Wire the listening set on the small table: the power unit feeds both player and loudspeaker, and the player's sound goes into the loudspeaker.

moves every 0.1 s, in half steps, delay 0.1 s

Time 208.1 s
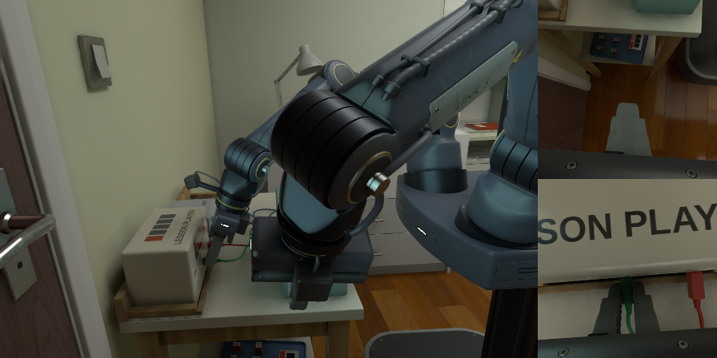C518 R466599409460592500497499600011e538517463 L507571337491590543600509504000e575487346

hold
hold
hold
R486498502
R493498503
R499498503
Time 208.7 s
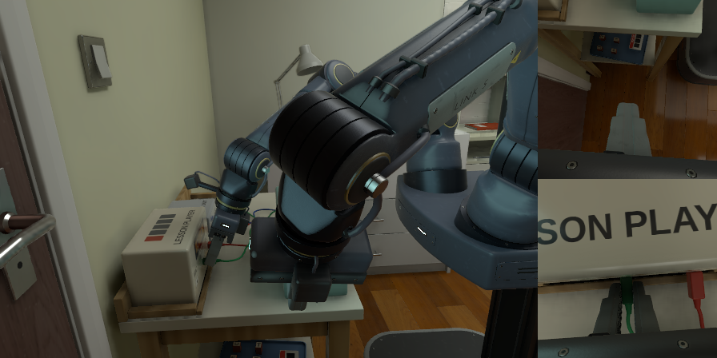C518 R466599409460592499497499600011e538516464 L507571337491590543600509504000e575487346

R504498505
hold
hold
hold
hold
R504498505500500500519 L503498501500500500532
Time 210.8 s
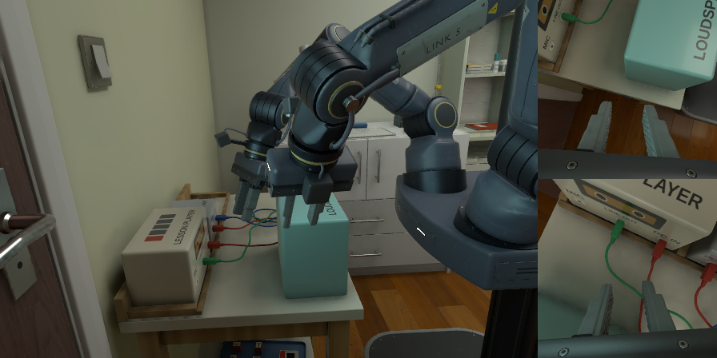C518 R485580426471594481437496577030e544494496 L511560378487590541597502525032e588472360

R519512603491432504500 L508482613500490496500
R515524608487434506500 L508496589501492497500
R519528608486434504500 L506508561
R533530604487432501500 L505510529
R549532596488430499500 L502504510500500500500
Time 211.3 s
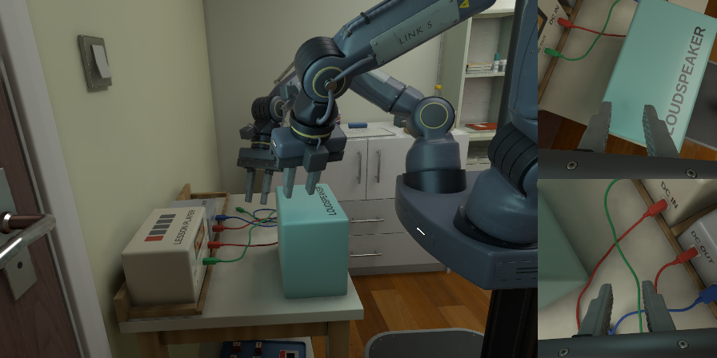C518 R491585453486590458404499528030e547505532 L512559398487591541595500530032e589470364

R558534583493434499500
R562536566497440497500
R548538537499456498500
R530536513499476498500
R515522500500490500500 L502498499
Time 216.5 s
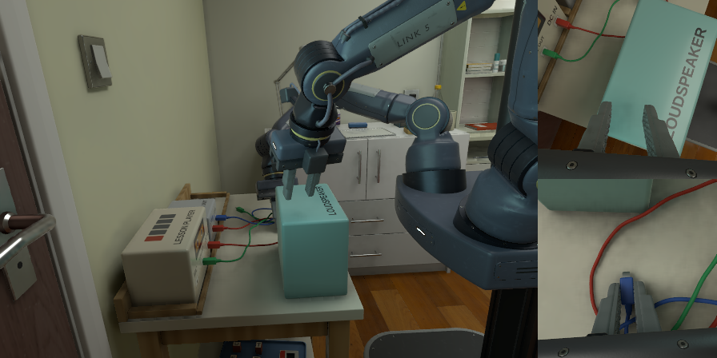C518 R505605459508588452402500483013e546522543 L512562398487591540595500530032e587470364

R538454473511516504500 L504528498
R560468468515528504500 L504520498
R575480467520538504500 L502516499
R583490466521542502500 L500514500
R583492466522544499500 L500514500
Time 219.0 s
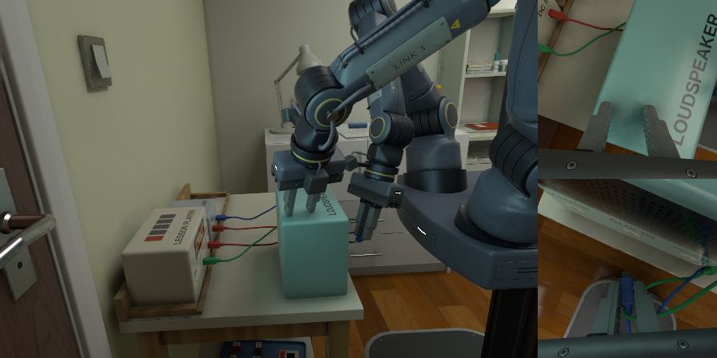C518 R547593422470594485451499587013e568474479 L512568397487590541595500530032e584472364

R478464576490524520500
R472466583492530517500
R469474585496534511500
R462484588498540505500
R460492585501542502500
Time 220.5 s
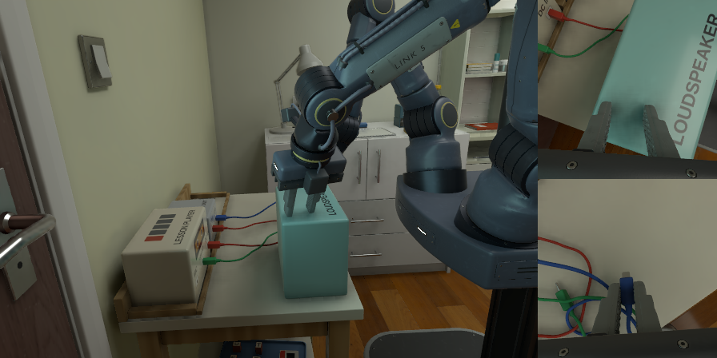C518 R518597485460588526553500585013e564475494 L512568397487590541595500530032e584472364

R475526565500528500500
R481520553500522500500
R491510528
hold
hold
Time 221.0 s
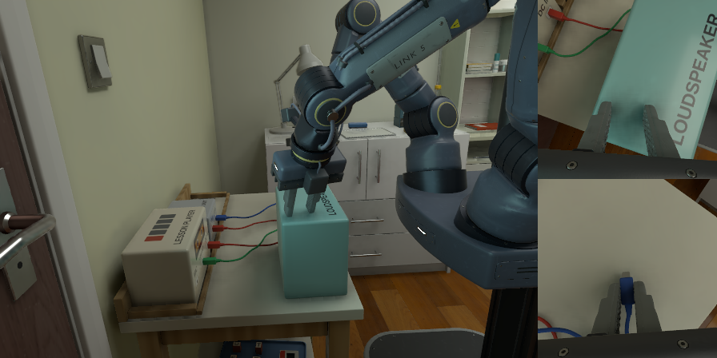C518 R513602498465588533568500573013e559479496 L512568397487590541595500530032e584472364

hold
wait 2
R497500499
R497500497
hold
hold
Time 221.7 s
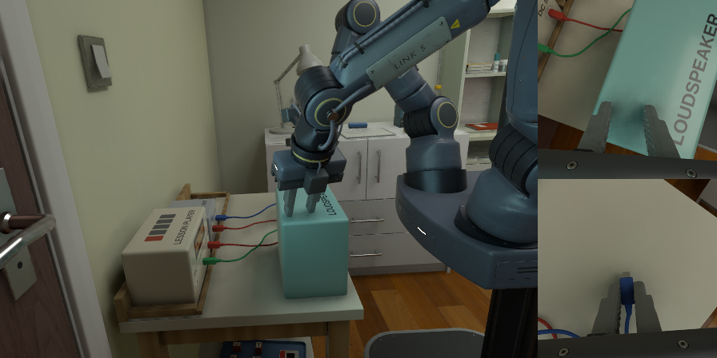C518 R513602497465588533568500573013e559479496 L512568397487590541595500530032e584472364

R500500500
R499496498
R498476490500488500500
R496454478500474500500
R496434462500460500500
R495424452502450499500
R497422442500444500500
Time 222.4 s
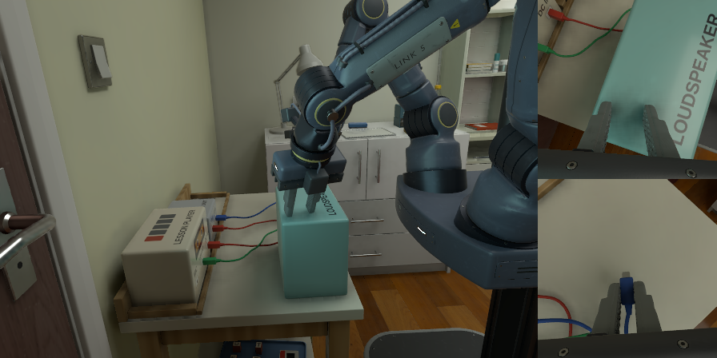C518 R512591492458587525551500586013e570472502 L512568397487590541595500530032e584472364

R499424432500438500500
R506432427500436500500
R513442423500436500500
R523456421499436498500
R535468418499436498500
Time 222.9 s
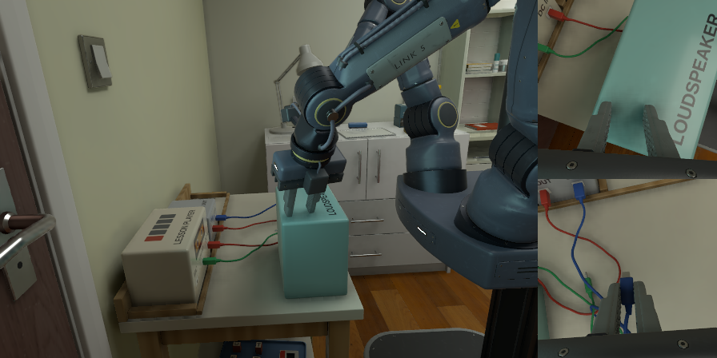C518 R514574474451587499498500600013e584467512 L512568397487590541595500530032e584472364

R549484420500440500500
R561498421500444500500
R568516427500456500500
R569528431500470500500
R567536431500482500500
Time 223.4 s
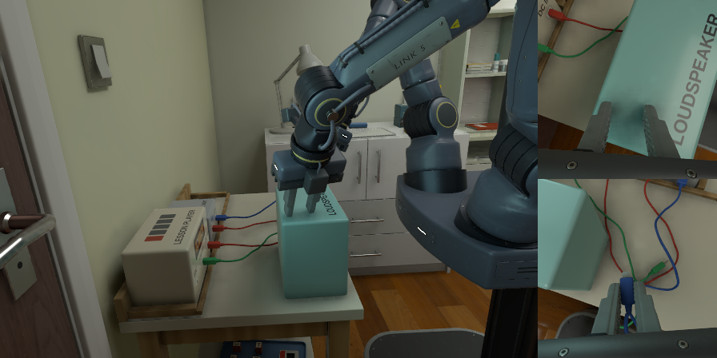C518 R528573454457587477453500588013e585466511 L512568397487590541595500530032e584472364

R561540437499490498500
R555544433499498498500
R549546429500504500500
R539544422500510500500
R529540420500516500500
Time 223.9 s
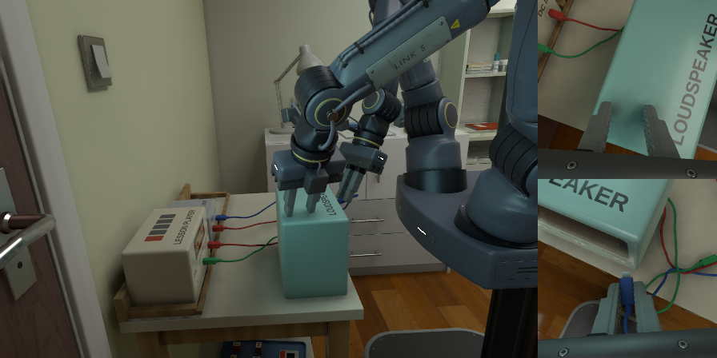C518 R543583436458587476449499586013e578468490 L512568397487590541595500530032e584472364

R520536420499520498500
R510528422500522500500
R504524428500524500500
R501518431498526501500
R497514435498526501500
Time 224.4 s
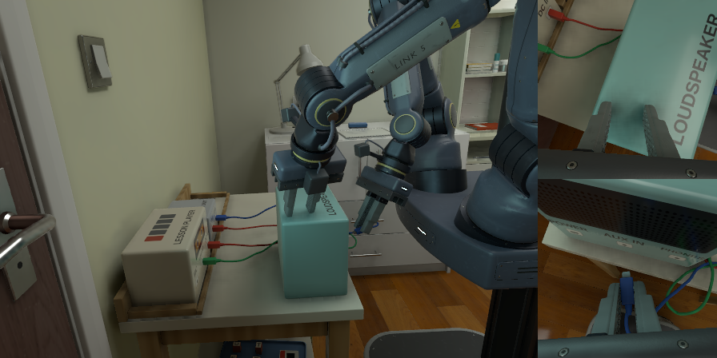C518 R547592416454588485467499594013e573475465 L512568397487590541595500530032e584472364

R491510438498526501500
R488508440499526503500
R486506445499524503500
R487504453500520504500
R488502464500516504500
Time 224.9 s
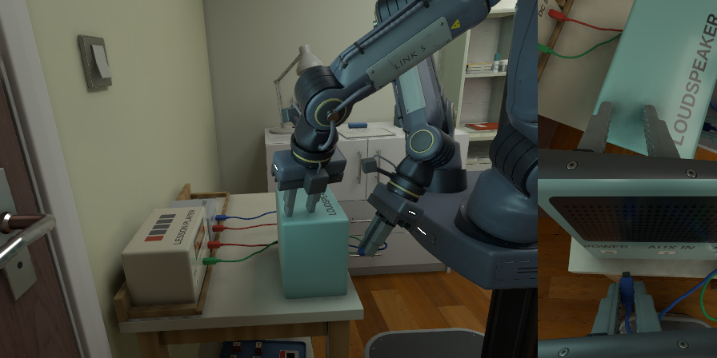C518 R544594400450587495489500599013e572483452 L512568397487590541595500530032e584472364

R491500480499510503500
hold
hold
hold
R500500500
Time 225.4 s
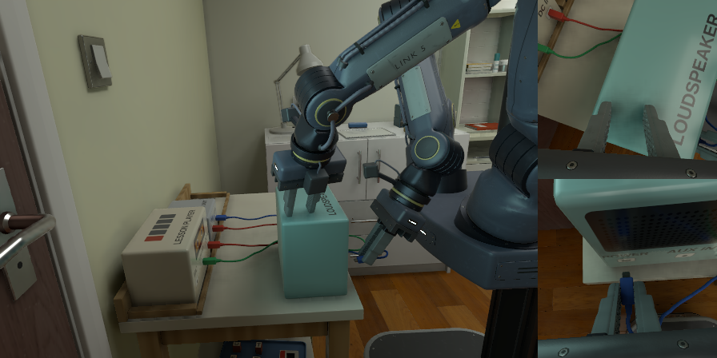C518 R543594396449586498495500600013e573485449 L512568397487590541595500530032e584472364

hold
hold
R499502503
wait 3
R496516500501500497500
R491530500499500494500
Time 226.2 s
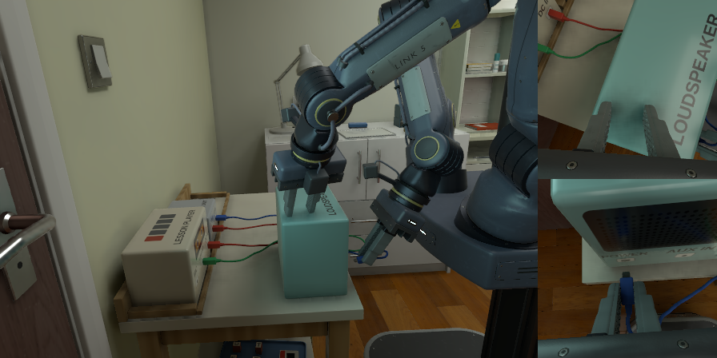C518 R543595397449586498495500600013e572486449 L512568397487590541595500530032e584472364

R482526499
R478512499
R476504500 L503528501
R478500499
R478500499 L504528500
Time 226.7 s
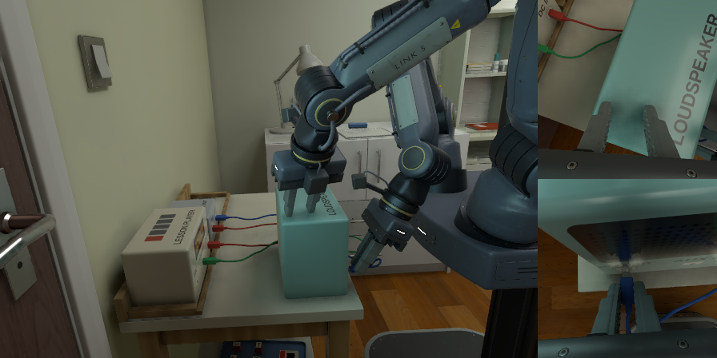C518 R538599396451587498495500600013e568488448 L512568397487590541595500530032e584472364

R469498499
hold
R469500499 L504528500
R469500499
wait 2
R467500500 L507530501
R464500499 L509532500
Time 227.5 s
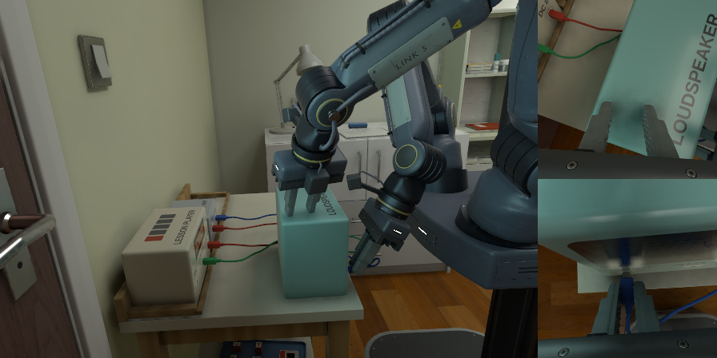C518 R538599396454589498495500600013e567489449 L512568397487590541595500530031e584472364

L512534501
R462500498 L513534500
hold
L513536500
hold
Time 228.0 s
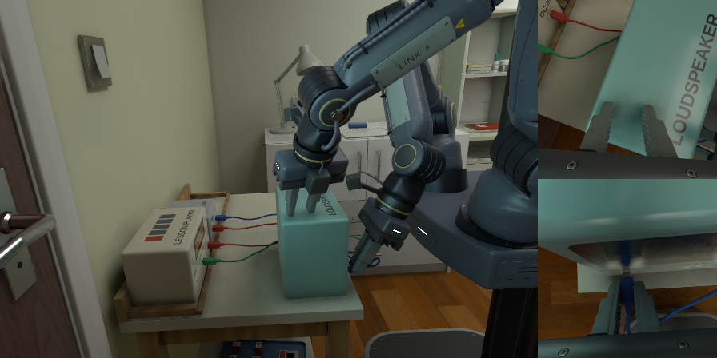C518 R538599396455589498495500600013e566489450 L512568397485590541595502531029e585472364

hold
R476500500 L509536500
R491498500 L506536499
R505492502 L503536501
R519486502501500506500 L501536502
R525478502501500506500
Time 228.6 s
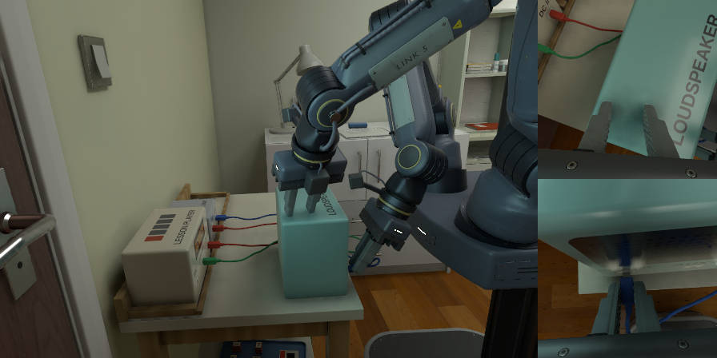C518 R539598396451587497495500600013e569487449 L512568397487590542595500531032e584472364

R521474502 L500534500
R509482500499500503500
hold
hold
hold
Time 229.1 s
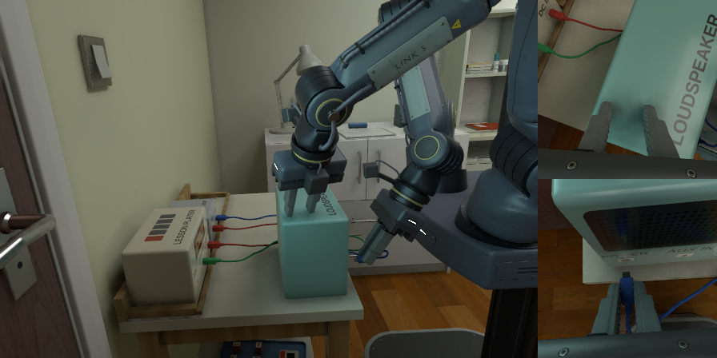C518 R543594397449586497495500600013e572485449 L512568397487590541595500531032e584472364

R494518501501500497500
R489532501502500495500
R480528500500500496500 L503534501
R475512498
R473502499 L504534500
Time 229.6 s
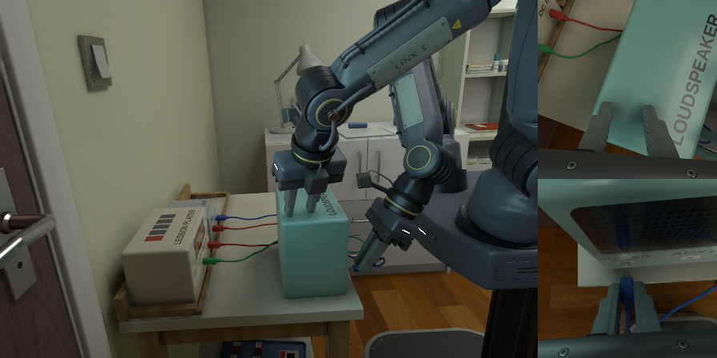C518 R539599396451587498495500600013e569488448 L512568397487590541595500531032e584472364

R476500500
R483502501
R487502501500500500500
hold
hold
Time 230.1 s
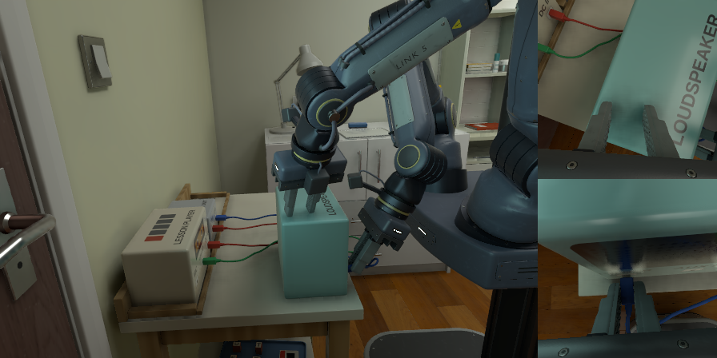C518 R537599396452588497494500600013e568488449 L512568397487590542595500531032e584472364

R487502500
R483502501
R480504500
R478504501
R480504500
hold
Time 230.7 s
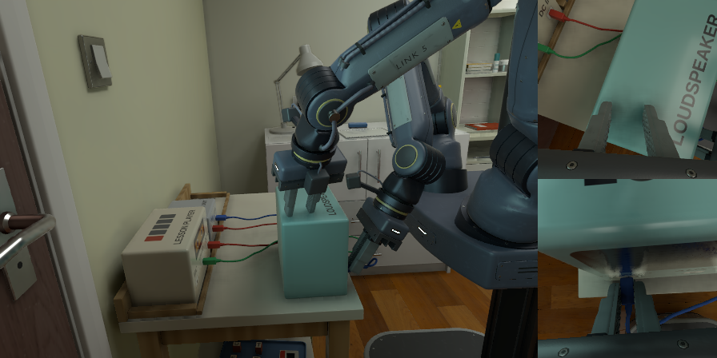C518 R537599396452588497494500600013e567489449 L512568397487590542595500531032e584472364

hold
R492504502 L503534501
R501504502
R503504501
hold
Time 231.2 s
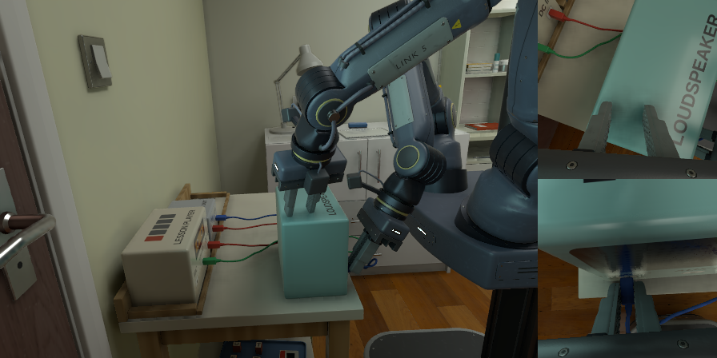C518 R537599396450587497495500600013e568488449 L512568397487590541595500531032e584472364

hold
R494502501
R487502501 L504534500
R478502501 L507534501
R471504500
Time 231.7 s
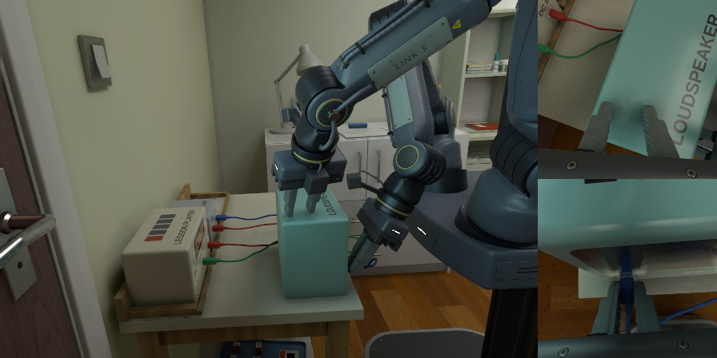C518 R537599396452588497494500600013e567489449 L512568397487590541595500531031e584472364

R470504501 L509534500
L509534500497500497500
hold
hold
R478504501 L507536501
R487504501 L504536500
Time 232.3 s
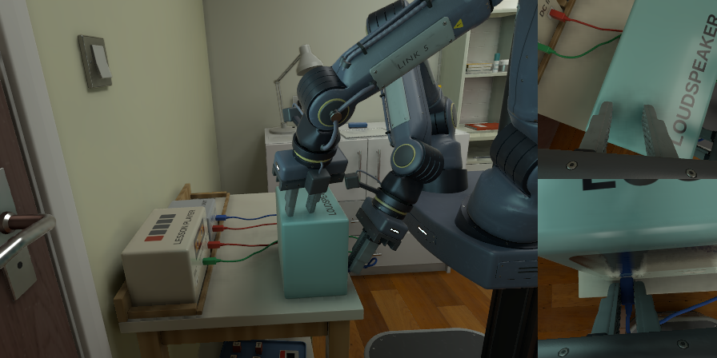C518 R537599396453588497495500600013e567489450 L512568397486590541595501531031e584472364

R495504503 L503536501
R503504501
L500534500
hold
R503502501
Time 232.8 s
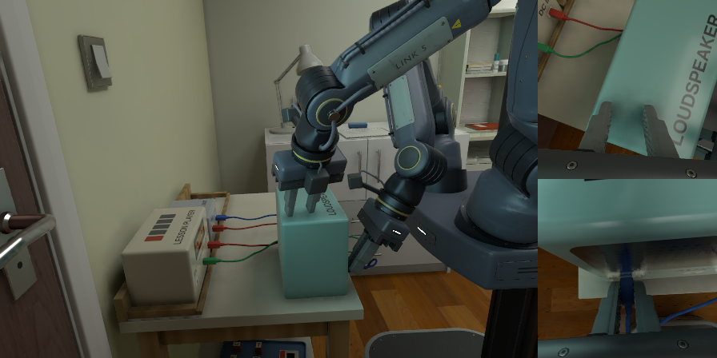C518 R537599396450587497495500600013e568489448 L512568397487590541595500531031e584472364

hold
R503502501501500497517
hold
hold
hold
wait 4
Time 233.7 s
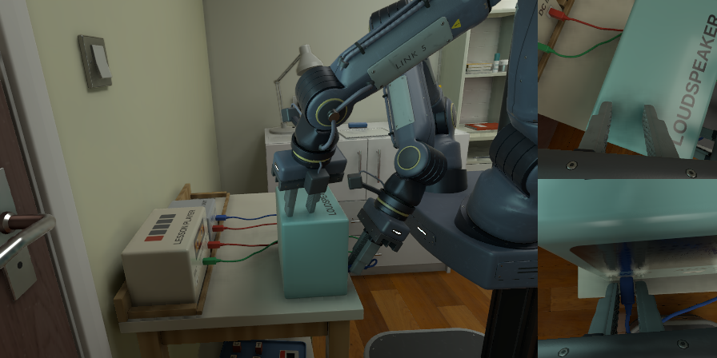C518 R537599396451587498494499600030e568489449 L512568397487590541595500531031e584472364

R501498502
R503480503
R508464507499502498500
R514462525500506491500
R523472549500510487500
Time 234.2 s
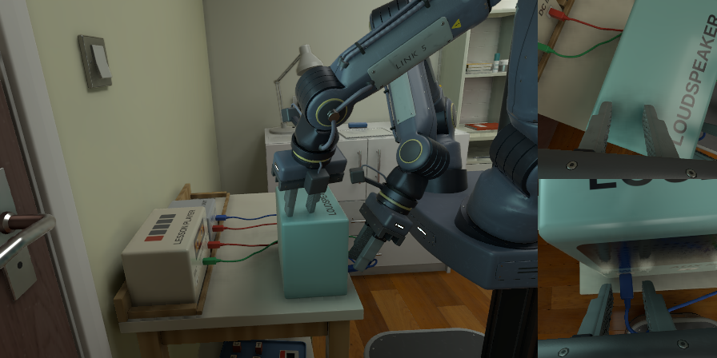C518 R539594397452588498496500600030e568485453 L512568397487590541595500531031e584472364

R528488575500512480500
R532500593500516476500
R532508602500520471500
R530512603500522471500
R527514606497524470500
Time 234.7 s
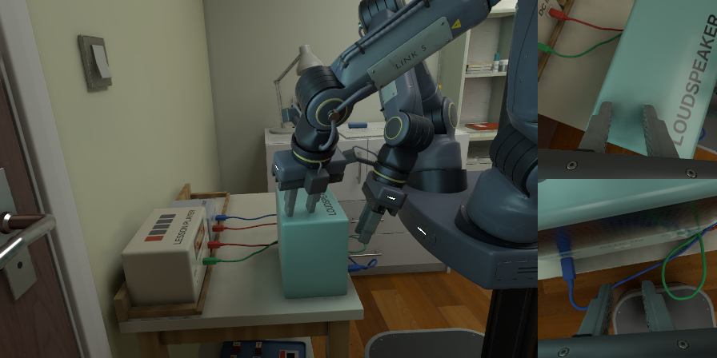C518 R547592419471596503509500600030e565478472 L512568397487590541595500531031e584472364

R518514606495526469500
R508514607491530467500
R495512604489536466500
R475510589486540465500
R455508574483544464500
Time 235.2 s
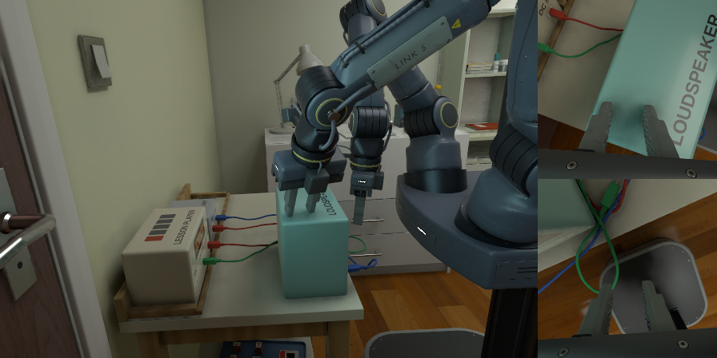C518 R549595446499600499536501593030e559479500 L512568397487590541595500531031e584472364

R433506546480548465500
R420506517478548466500e455564585
R414508489477544469500e442588575
R416510471478538473500e439600563
R436514466484530481500e449590543
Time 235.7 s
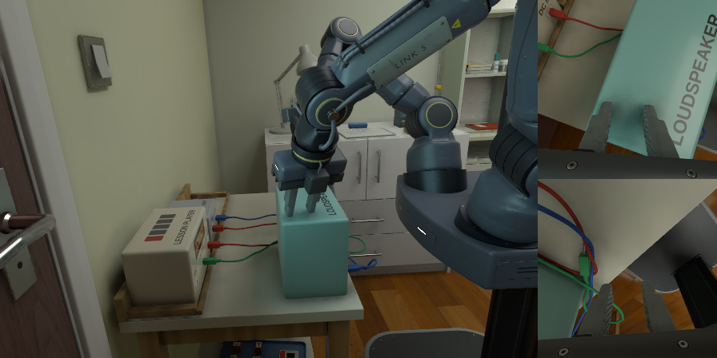C518 R531597452524594475571501571030e547497521 L512568397487590541595500531031e584472364

R463516473490518489500e467564524
R483512483494508496500
R495506494
hold
hold
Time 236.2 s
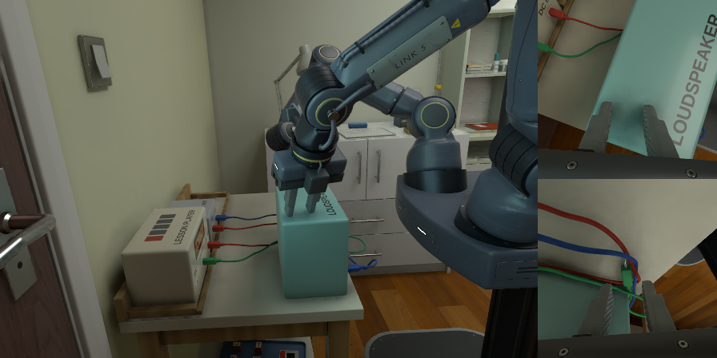C518 R524600448527590465578500562030e542506524 L512568397487590541595500531031e584472364

R500500500500500500488
hold
hold
hold
hold
hold
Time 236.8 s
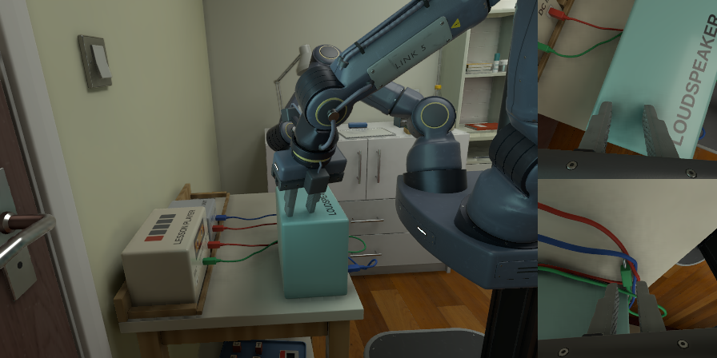C518 R524600448527590465578500562018e543506525 L512568397487590541595500531031e584472364

R499502498
R505516491e489520501
R511530482499500498500e482538504
R511536482
R506530489499500498500
R502518495
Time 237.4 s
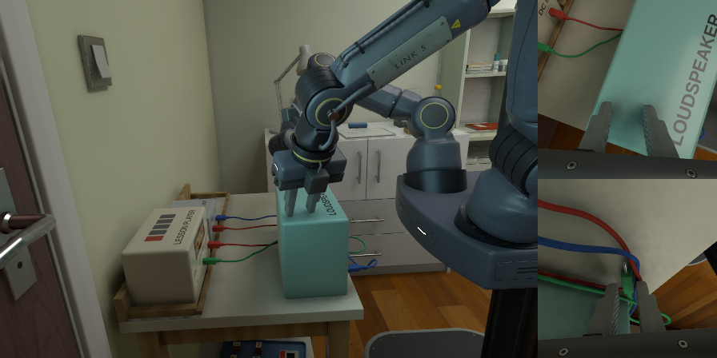C518 R526606445528589465578500562018e539512524 L512568397487590541595500531031e584472364

hold
hold
hold
R499502498500500500482
hold
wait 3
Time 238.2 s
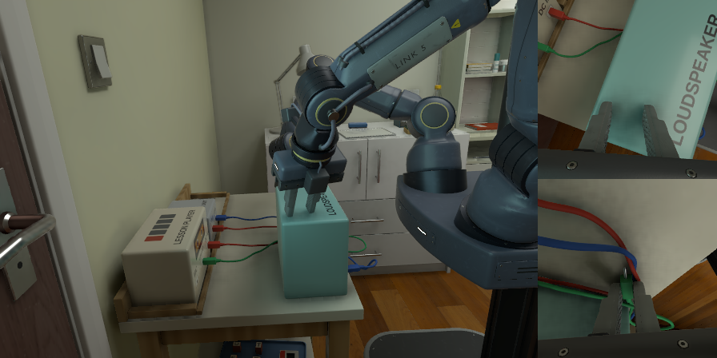C518 R526607445529589465578499562011e539513524 L512568397487590541595500531031e584472364

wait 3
R497484508501494502500
R496470520504486505500
R497472541508474507500
R498484558509462509500
R500502566509458509500
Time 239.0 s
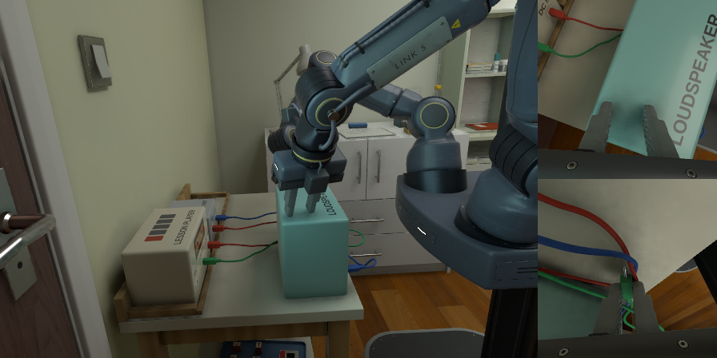C518 R526602451529592472569500572011e542509526 L512568397487590541595500531031e584472364

R503514563508458507500
R502526543504470505500
R501530522501484502500
R499522507501494502500
hold
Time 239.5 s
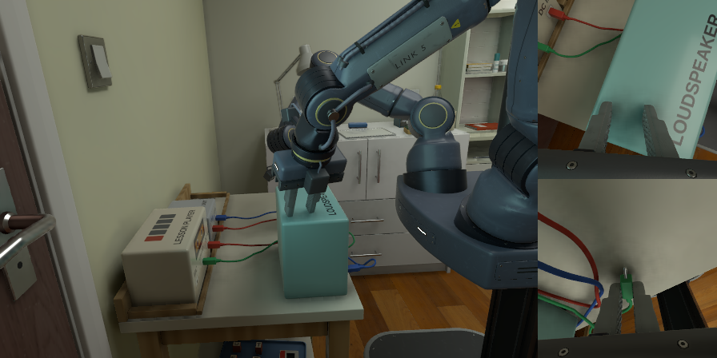C518 R526607462530594483548500588011e542511529 L512568397487590541595500531031e584472364

hold
R499502498500500500510
R499502498500500500507
hold
hold
R500500500
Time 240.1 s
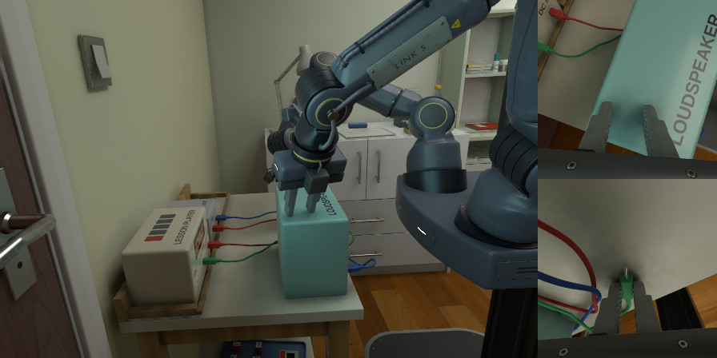C518 R526607462530594484547500588018e542511529 L512568397487590541595500531031e584472364

hold
hold
hold
R499500498501500502500 L501532502
R499502498507500510500 L502516504497504499500
R497502499512500521500 L502498508497508499500
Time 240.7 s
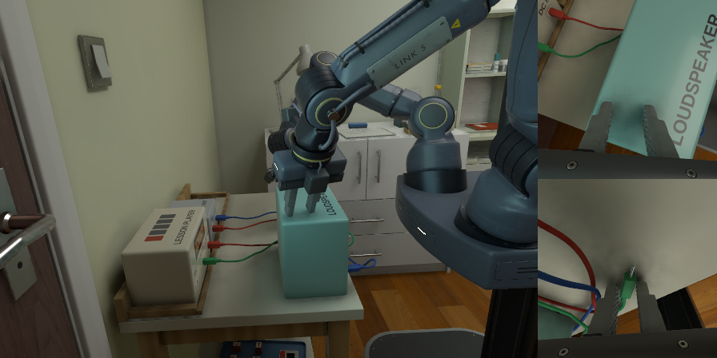C518 R526607462527595485547500588018e542509528 L512568397487591541595500531031e584472364

R500502500515502528500 L502486523500520500500
R503502501516500530500 L501476539501530502500
R503502503517500532500 L503478545500536500500
R503502501517500532500 L503486545500538500500
R500502500517500532500 L502494543500538500500
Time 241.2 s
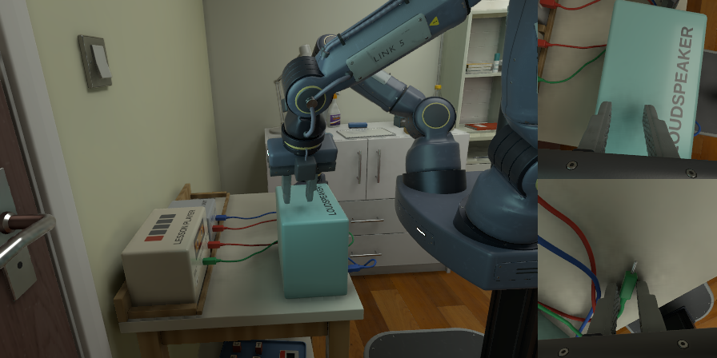C518 R526608462501600500548500588019e546497517 L512564406498591542600499505032e580473366

R502502499516500530500 L501496541500536500500
R503500501516500530500 L501498539500532500500
R503500501516500530500 L502498532501528502500
R501500502517500532500 L502500519501516502500
R501500502517500532500 L503500507500506500500
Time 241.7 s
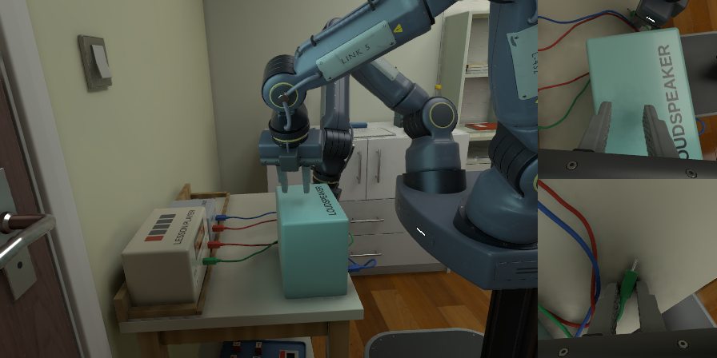C518 R526608462473595514547500588018e548490501 L512564415509591541598500479032e574475368

R503500501515500528500
R502500499514500525500
R500500500509500515500
hold
hold
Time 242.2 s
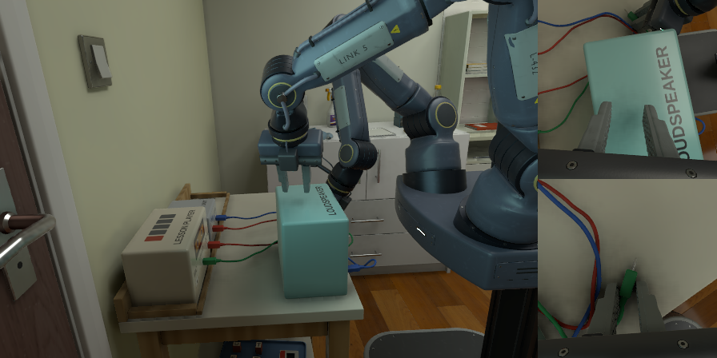C518 R526608462457587523547500588018e547490490 L512564415510591541598499479032e573475368

hold
hold
R500502504500506500504
R496502506498508501500
R494502507498510501500
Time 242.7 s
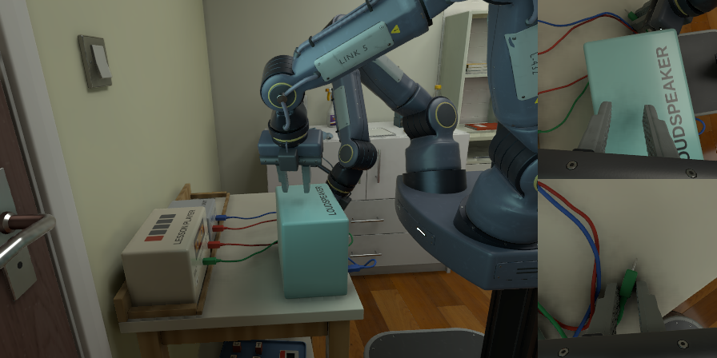C518 R526608462458588524549500587018e547490490 L512564415509591541598499479032e573475368

R493502508500510500500
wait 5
R499502503500500500478
hold
hold
hold
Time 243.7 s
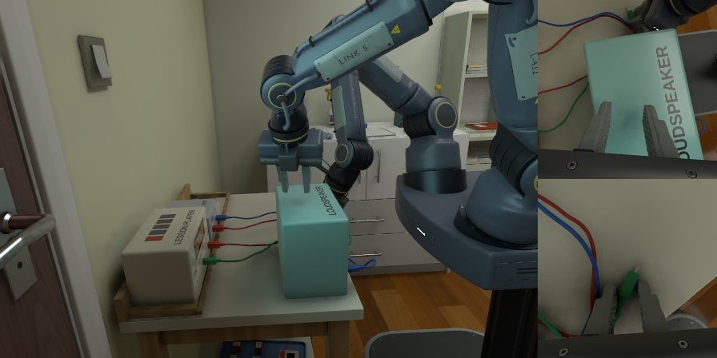C518 R525608463460588525553500585022e547490491 L512564415509591541598499479032e573475368

hold
hold
hold
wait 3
R504480500 L501510502
R507460497500496500500e520476519 L501522502e488510492
